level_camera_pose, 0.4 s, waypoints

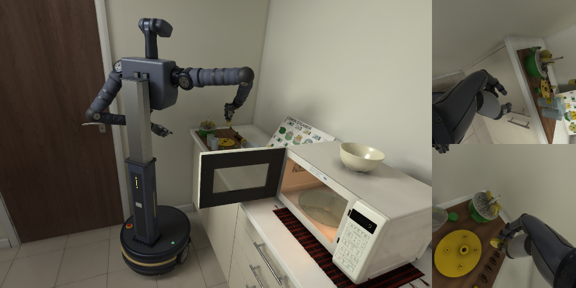R 128 516 1570, 10 98 17, -58 -8 81, 2, tips 15 39 124, 24 56 126, 6 56 125, -10 42 56, -22 41 51. L -300 640 1564, 91 18 -37, -22 -53 -82, 10, tips 15 -30 124, 15 -64 125, 6 -44 74, -10 -40 66, -22 -39 59. Base. Camera 701, 3 41 91, 100 -6 0
R532629642510598517442492581002t500500500i500500500m500500500r500500500l500500500 L425660641591518463478447418010t500500500i500500500m500500500r500500500l500500500 B500500500

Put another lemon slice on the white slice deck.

R496630658520593530423496563000t501511496i499494498m500494497 L425660641591518463478447418009t500501501i500500499r500500499l500501500
